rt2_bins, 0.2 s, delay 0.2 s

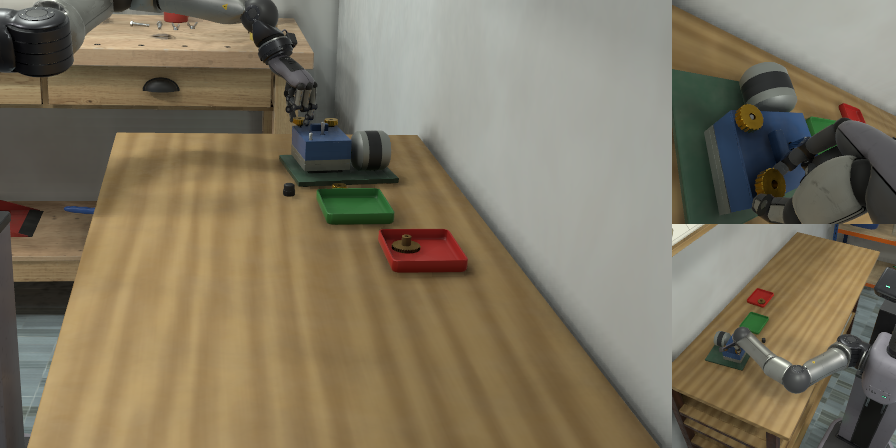R 195 -597 92, 0 0 -100, -67 -74 0, 10, tips 12 24 104, 13 56 105, 6 38 53, -8 37 47. Base. Camera -1633 -619 549, 94 -3 -34, -1 -100 4

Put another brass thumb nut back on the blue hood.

0 128 128 128 128 128 46 255 128 128 128 128 128 128 128 128 128 128 128 128 128 128 128
